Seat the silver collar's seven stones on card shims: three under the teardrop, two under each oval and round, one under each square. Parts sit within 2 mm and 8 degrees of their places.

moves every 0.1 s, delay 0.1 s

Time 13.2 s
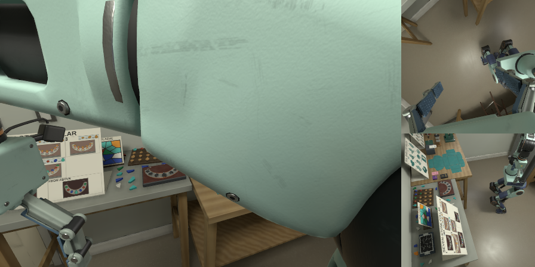C522 R437566288500600500600500498138e519512261 E501521

hold
R500498500
R500494500e500494500
R500489500e500488500
R500484500e500483500
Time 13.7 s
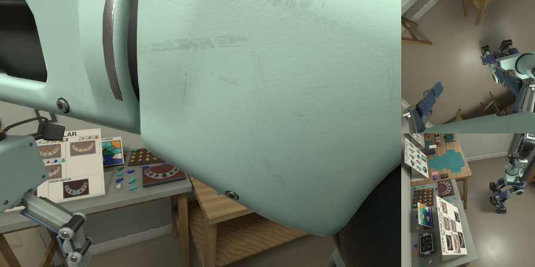C522 R437566288500600500600500498138e519512261 E501521

R500479500e500480500
R500475500e499479501
R500475500e499480501
R500479500e500480500
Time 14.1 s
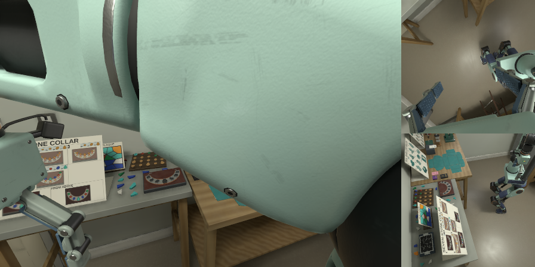C522 R437564288500600500600500498138e519514261 E501521

R500480500e500480500
R500480500e500480500
R500481500e500480500
R500480500e500480500
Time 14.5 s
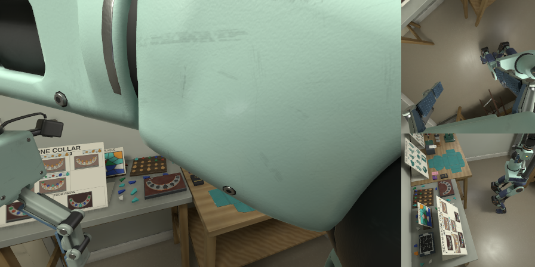C522 R437564288500600500600500498138e519514261 E501521

R500480500e500479500
R500481500e500479500
R500480500e500479500
R500478500e500479500
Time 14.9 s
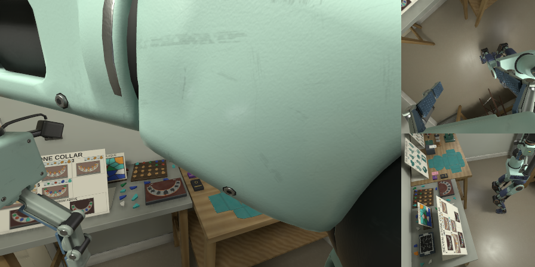C522 R437565288500600500600500498138e519514261 E501521

R500479500e500479500
R500480500e500479500
R500480500e500480500
R500479500e500480500
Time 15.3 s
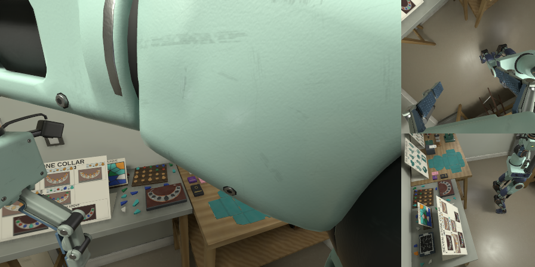C522 R437564288500600500600500498138e519514261 E501521

R500480500e500480500
R500483500e500480499
R500487500e501479498
R500492500e501487499
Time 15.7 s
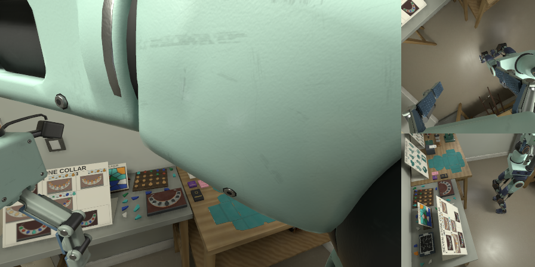C521 R437566288500600500600500498138e519513261 E501521

hold
hold
hold
hold
hold
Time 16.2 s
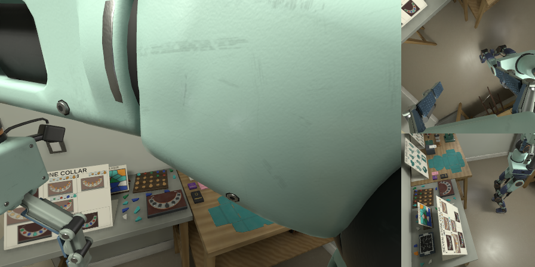C522 R437566288500600500600500498138e519512261 E501521

R500500500
B502503501
B505507503
B508511505
B511515507
